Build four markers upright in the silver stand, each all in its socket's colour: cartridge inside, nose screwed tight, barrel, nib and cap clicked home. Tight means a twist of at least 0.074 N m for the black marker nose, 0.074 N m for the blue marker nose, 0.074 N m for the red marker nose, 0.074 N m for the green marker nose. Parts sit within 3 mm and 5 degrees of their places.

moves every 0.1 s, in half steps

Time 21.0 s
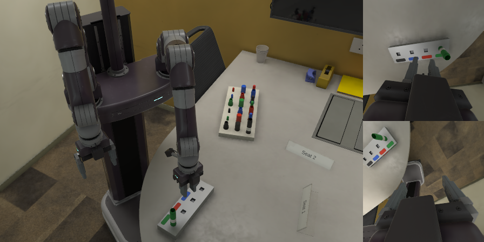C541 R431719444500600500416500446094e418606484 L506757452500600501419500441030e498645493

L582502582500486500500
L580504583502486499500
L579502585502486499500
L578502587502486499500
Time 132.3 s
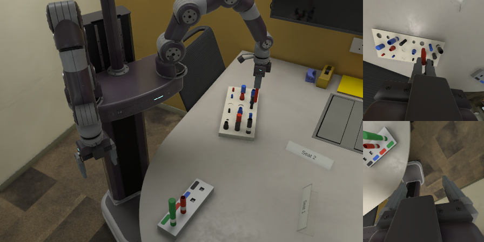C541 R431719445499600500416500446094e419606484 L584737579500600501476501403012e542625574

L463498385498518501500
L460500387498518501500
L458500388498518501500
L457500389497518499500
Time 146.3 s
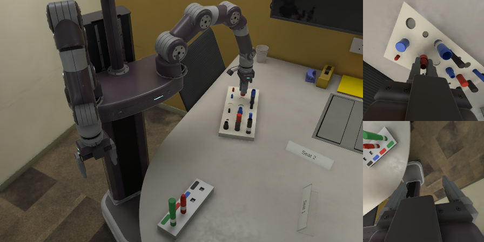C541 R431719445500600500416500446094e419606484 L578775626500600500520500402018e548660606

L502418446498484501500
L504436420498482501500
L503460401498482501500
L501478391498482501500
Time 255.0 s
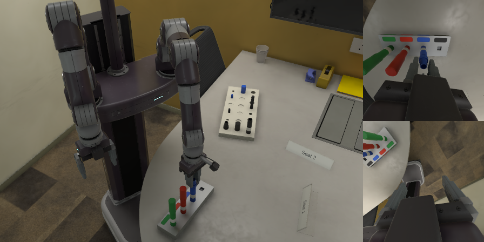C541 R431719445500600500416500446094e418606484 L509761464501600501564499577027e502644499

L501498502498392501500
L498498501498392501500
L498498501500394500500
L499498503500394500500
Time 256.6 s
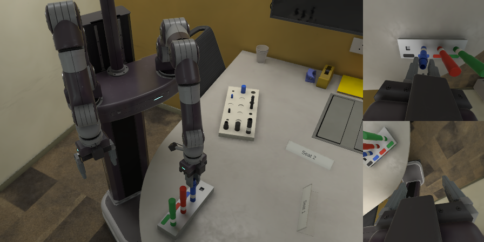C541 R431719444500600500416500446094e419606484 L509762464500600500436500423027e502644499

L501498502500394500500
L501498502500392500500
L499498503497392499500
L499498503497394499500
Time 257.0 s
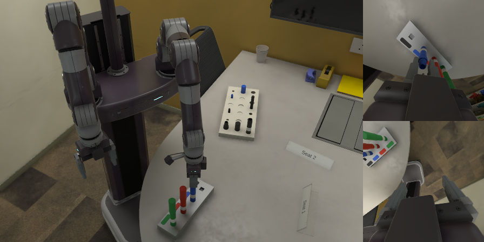C541 R431719444500600500416500446094e419606484 L509761464500600501509501400027e502644499

L499498503500394500500
L499500503500392500500
L498500501500392500500
L501498502498394501500
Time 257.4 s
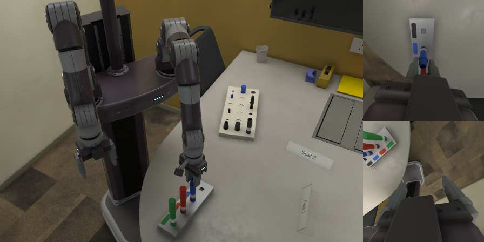C541 R431719444500600500416500446094e418606484 L509762464500600501577500436027e502645499

L501498502497394499500
L499498503499400498500
L499498503500436500500
L501498502500476500500
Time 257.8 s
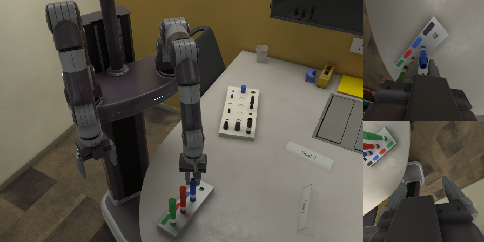C541 R431719445500600500416500446094e419606484 L509761464500600501600500496027e502644499

hold
L499498503500500500473
hold
hold
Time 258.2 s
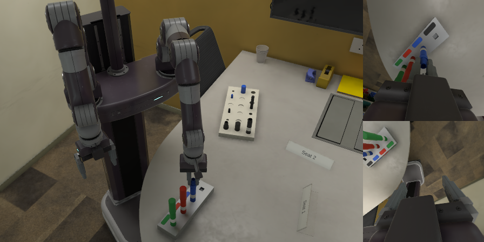C541 R431719444500600500416500446094e418606484 L509761464500600501600500498018e502644499

hold
hold
hold
L499500503500524500500
L499502503500566500500
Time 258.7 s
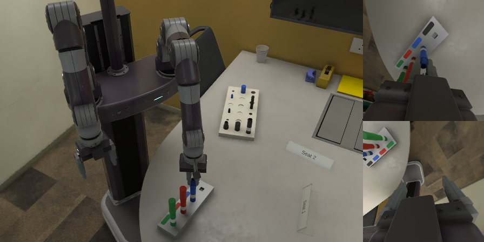C541 R431719444500600500416500446094e418606484 L509761464501600501599499485018e502644499

L499504503500596500500
L499506503500606500500
L499504503501608502500
L499504503501608502500
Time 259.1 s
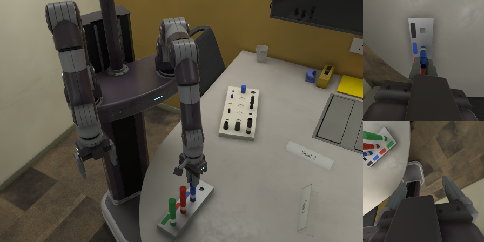C541 R431719445500600500416500446094e419606484 L509762464501600500561500421018e502644499

L499504503503606501500
L501504504502608499500
L501504504500608500500
L501502504500608500500
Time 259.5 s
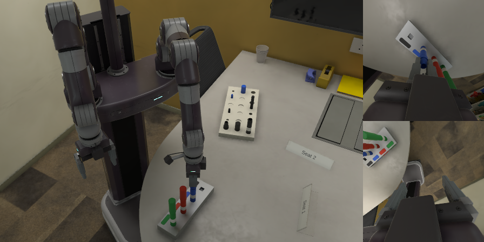C541 R431719445500600500416500446094e419606484 L509762464500600500488500401018e502644499

L501504504502608499500
L502504503502608499500
L502504503502608499500
L502502503502608499500
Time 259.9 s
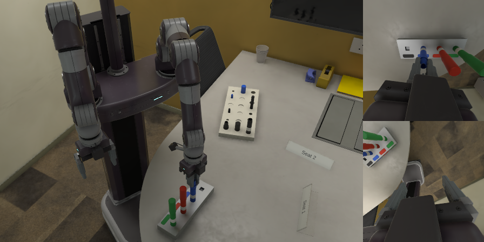C541 R431719444500600500416500446094e419606484 L509762464499600500421500439018e502645499

L501502504501608497500
L502502503501606497500
L502502503501608497500
L502504503501608497500
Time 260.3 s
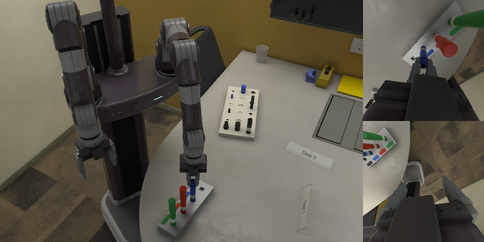C541 R431719445500600500416500446094e419606484 L509762464499600500401499512018e502645499

L502502503501608497500
L502502503501608497500
L504504502501608497500
L502504503499608498500
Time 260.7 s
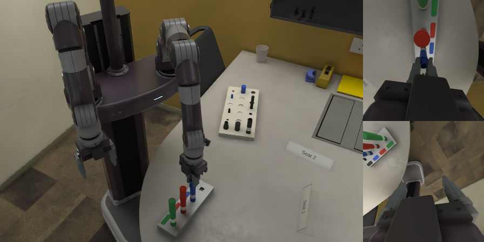C541 R431719444500600500416500446094e419606484 L509762464499600501438499578018e502645498

L502502503499608498500
L501502502499608498500
L503504501499608498500
L501504502499608498500
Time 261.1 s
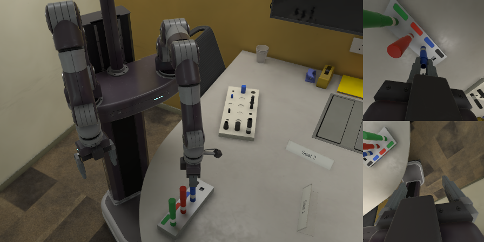C541 R431719444500600500416500446094e419606484 L509762464500600501511499599018e502645498

L501502502499608498500
L501502502499608498500
L501504502497608499500
L501504502498608501500
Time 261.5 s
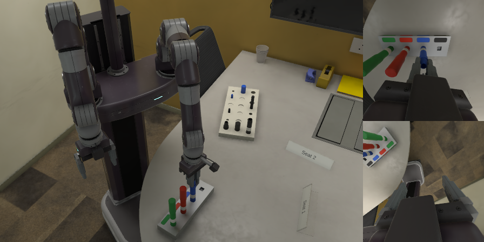C541 R431719445500600500416500446094e419606484 L509762464500600501578499562018e502645498

L501504502500584500500
L501504502500542500500
hold
hold
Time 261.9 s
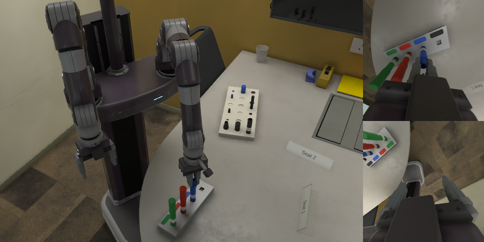C541 R431719444500600500416500446094e419606484 L509762464500600501592499538018e502645498

L499500503497500499510
L499498503497494499509
L501498502500458500500
L501496502500418500500
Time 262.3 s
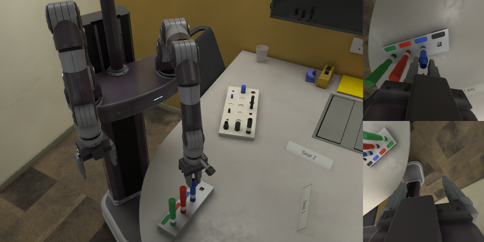C541 R431719444500600500416500446094e419606484 L509762464500600501583499556027e502645498

L498498501498396501500
L498498501497392499500
L501498502500392500500
L499498503500394500500
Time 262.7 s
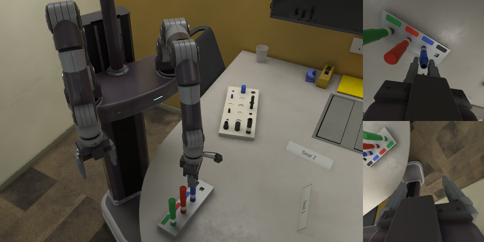C541 R431719445500600500416500446094e418606484 L509762464500600501520499598027e502645499

L499500503500394500500
L499498503500392500500
L501498502500392500500
L501498502500394500500
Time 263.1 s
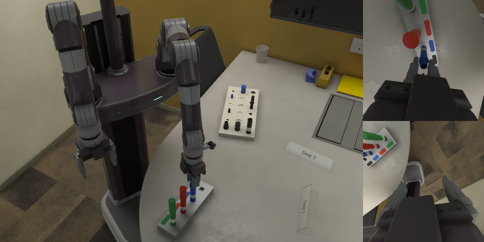C541 R431719444500600500416500446094e419606484 L509762464500600501444500583027e502645499

L499500503500394500500
L499498503497394499500
L499498503497394499500
L499498503500392500500
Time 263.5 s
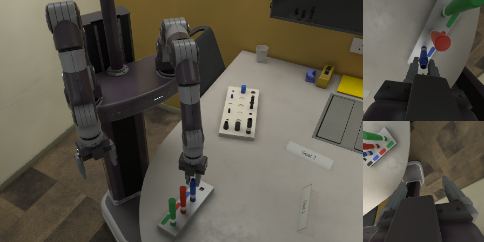C541 R431719444500600500416500446094e419606484 L509762464501600500402501520027e502644499

L501500502500392500500
L501500502500392500500
L499498503498394501500
L499498503498394501500
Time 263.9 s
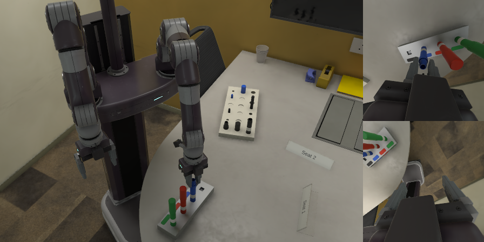C541 R431719444500600500416500446094e418606484 L509762464500600500416501445027e502645499

L499498503498392501500
L499498503500394500500
L499498503500394500500
L501498502500392500500
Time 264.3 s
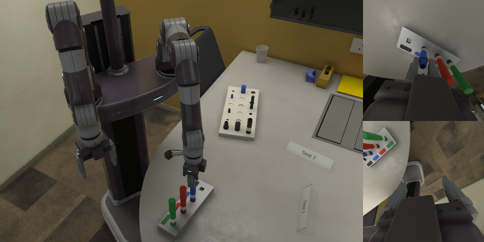C541 R431719444500600500416500446094e419606484 L509762464500600501479501402027e502645499

L501498502498392501500
L501498502497394499500
L499500503499394498500
L499500503500392500500
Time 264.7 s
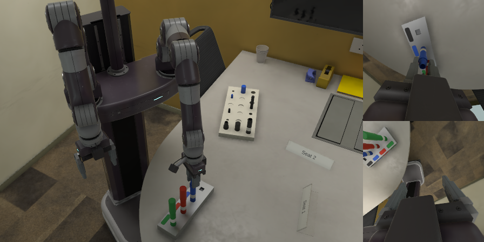C541 R431719445500600500416500446094e419606484 L509762464501600501554500416027e502645499

L498498501500394500500
L500498500498394501500
L501498502497392499500
L499498503499400498500
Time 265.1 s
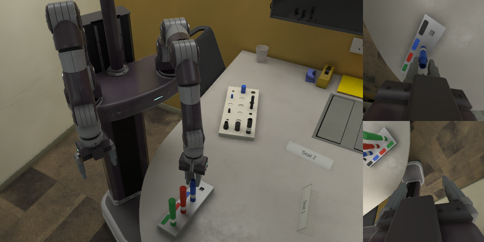C541 R431719444500600500416500446094e418606484 L509762464501600500598500478027e502645499

L499498503500436500500
hold
hold
L499498503500500500473
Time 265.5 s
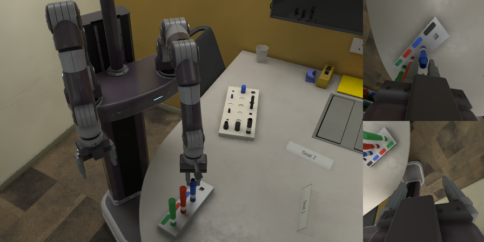C541 R431719444500600500416500446094e418606484 L509762464500600501600500497027e502645499

hold
hold
hold
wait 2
L499500503500524500500
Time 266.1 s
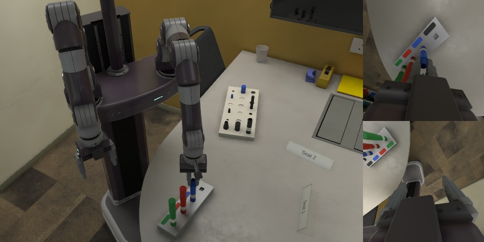C541 R431719444500600500416500446094e418606484 L509762464500600501600500498018e502645499

L499502503500566500500
L499504503500596500500
L501506502500606500500
L501504502501608502500
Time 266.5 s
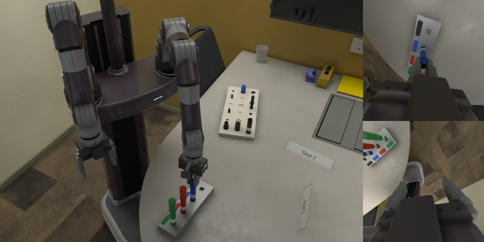C541 R431719445500600500416500446094e419606484 L509762464501600500581499442018e502645499

L499504503501608502500
L499504503500608500500
L501504504502608499500
L501504504502606499500
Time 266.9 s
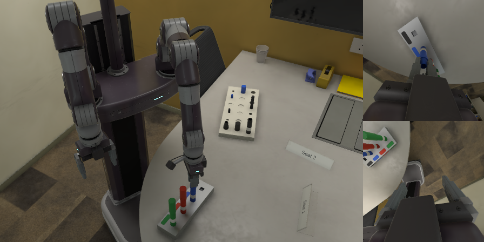C541 R431719445500600500416500446094e419606484 L509762464500600500516500401018e502645499

L501504504502606499500
L501504504502608499500
L501504504502608499500
L502504503502608499500
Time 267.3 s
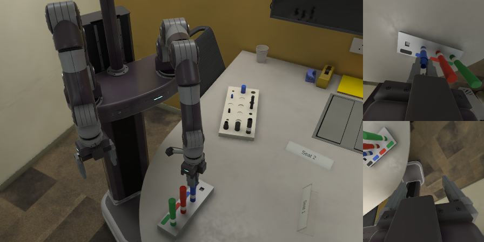C541 R431719444500600500416500446094e419606484 L509762464500600500442500418018e502645499

L502502503502608499500
L502504503502608499500
L502504503501608497500
L501502504501608497500
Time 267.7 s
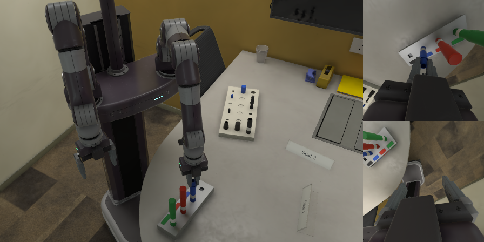C541 R431719444500600500416500446094e419606484 L509762464499600501401499483018e502645498

L502502503501608497500
L502504503499606498500
L502504503499608498500
L502504503499608498500
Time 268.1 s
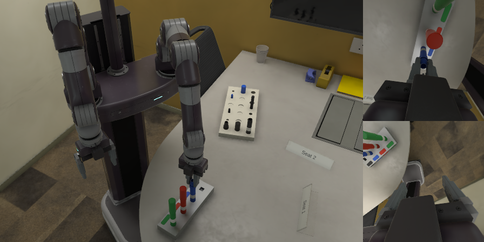C541 R431719445500600500416500446094e419606484 L509762464499600501418499557018e502645498

L502504503499608498500
L502504503499606498500
L501504502499606498500
L501502502499608498500
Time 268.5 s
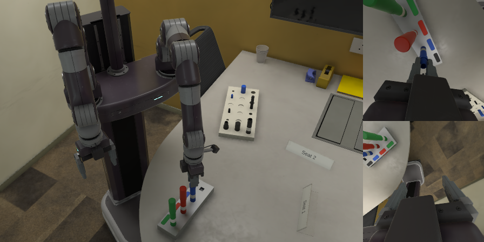C541 R431719444500600500416500446094e419606484 L509762464499600501482499598018e502645498

L501504502499608498500
L501504502499608498500
L501504502499608498500
L501504502497608499500
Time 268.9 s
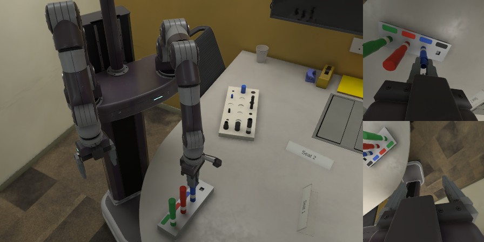C541 R431719445500600500416500446094e419606484 L509762464500600501557499582018e502645498

L501502502498608501500
L501502502500584500500
L501502502499544498500
hold
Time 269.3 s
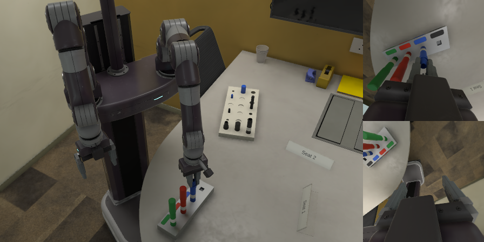C541 R431719444500600500416500446094e419606484 L509762464500600501592499539018e502645498

hold
L501498502500500500500
hold
hold
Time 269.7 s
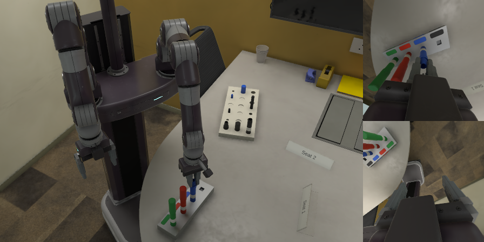C541 R431719444500600500416500446094e419606484 L509762464500600501592499538018e502645498

L499498503
hold
L499498503500500500510
L499498503500500500509
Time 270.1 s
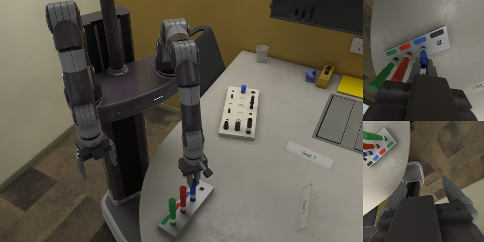C541 R431719444500600500416500446094e418606484 L509762464500600501592499538027e502645498

hold
hold
L501500502500480500500
L501500502500436500500
